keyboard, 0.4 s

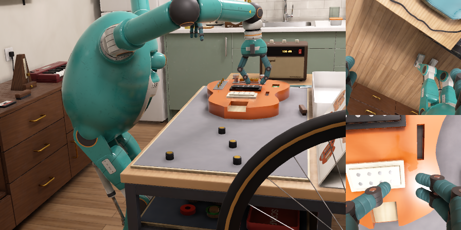R 280 350 1545, 6 100 -1, 96 -6 -28, 34, tips 0 -26 146, 12 24 147, -12 25 147. L 112 269 2228, 0 100 0, 22 0 -98, 126, tips 0 75 145, 12 -74 147, -12 -74 147. Base. Camera 1324, -1 29 96, 100 4 0

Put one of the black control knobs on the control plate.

R> a64 r3 s93 j1
